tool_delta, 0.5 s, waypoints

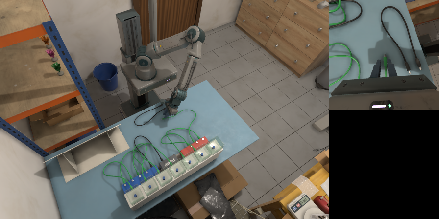R 26 1213 721, -38 91 -13, -32 0 95, 18. Base. Camera 1266, 2 84 53, 100 -2 0

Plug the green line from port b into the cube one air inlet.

R485502538499497503500 B500500500
